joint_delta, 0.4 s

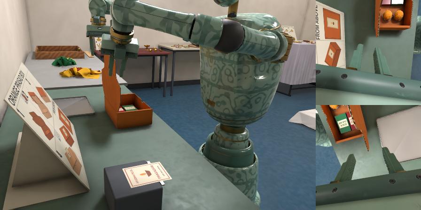R joints 124 34 -109 62 -94 106 -95, 623 -249 265, 1 21 -98, 100 -4 0, 59. L joints 109 22 -85 58 -103 103 -98, 642 109 253, 4 -39 -92, -97 20 -12, 24. Torso joints 249. Base. Camera 842 890 428, -39 -86 -34, -91 40 4

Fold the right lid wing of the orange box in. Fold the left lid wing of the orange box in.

R500500500499500501499500 L500499500499500500500500 B504564445
